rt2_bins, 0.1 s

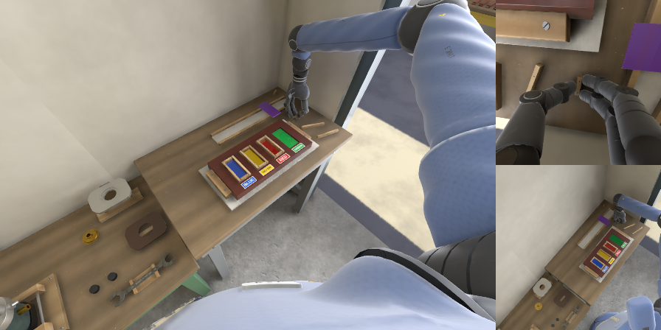R 900 -450 23, -10 -5 -99, 88 46 -12, 5, tips 0 -14 176, 15 15 177, -15 12 178. Base. Head -13 53. Camera 131 -24 734, 58 -13 -80, -23 -97 0

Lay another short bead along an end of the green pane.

0 128 128 135 128 128 128 255 128 128 128 128 128 128 128 128 128 128 128 128 128 128
